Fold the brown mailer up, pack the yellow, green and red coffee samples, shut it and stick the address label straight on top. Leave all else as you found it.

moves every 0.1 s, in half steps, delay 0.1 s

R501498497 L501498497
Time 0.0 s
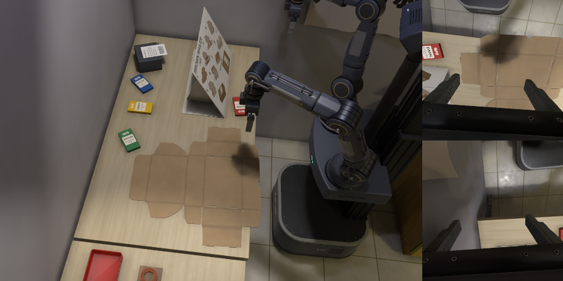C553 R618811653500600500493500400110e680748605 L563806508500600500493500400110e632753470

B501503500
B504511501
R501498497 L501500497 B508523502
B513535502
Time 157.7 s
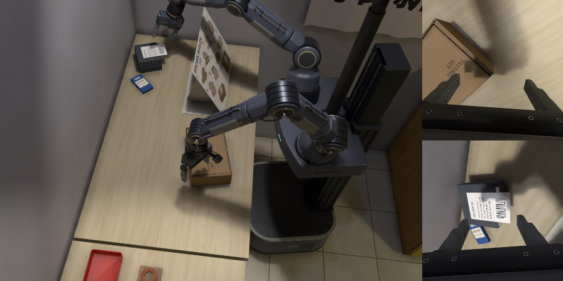C553 R472833642463592489588539526081e552748604 L515834466497600496433495425110e576724461

hold
hold
hold
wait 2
R493522497
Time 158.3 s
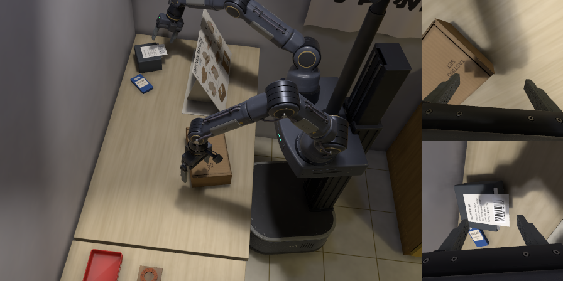C553 R472834642463592489588539526081e552749605 L515834466497600496433495425110e576724461

R485548494
R480560491
R483550493
R487536494
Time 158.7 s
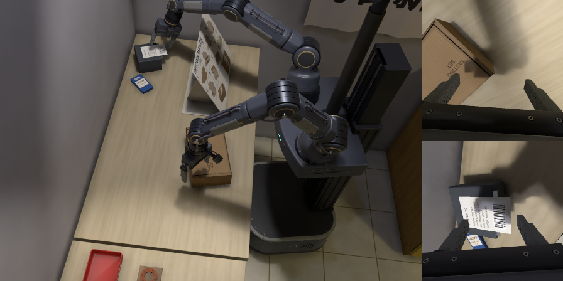C553 R468843641463592489588539526081e548758606 L515834466497600496433495425110e576724461

R489528496
R491516495
R493504495
R497488496
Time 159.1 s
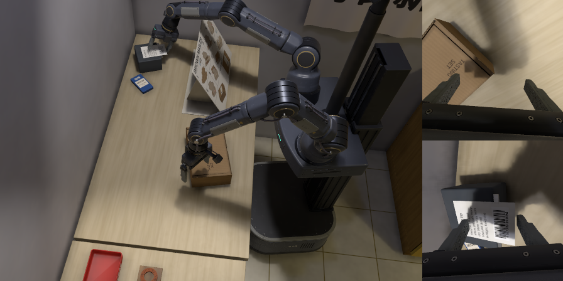C553 R466849640463592489588539526081e547762606 L515834466497600496433495425110e576724461

R500476498
R500468500
R500470498
R495472497
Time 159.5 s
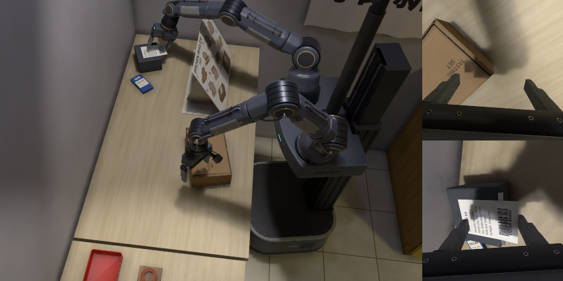C553 R465845640463592489588539526081e548760606 L515834466497600496434495425110e576724461

R493474495
hold
hold
hold
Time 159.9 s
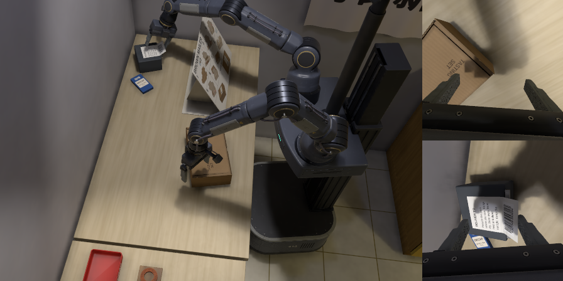C553 R464841639463592489588539526081e548759605 L515834466497600496434495425110e576724461

R504498501500500500460
R506498501500498500460
R506498501500498500460
R508500501500500502460
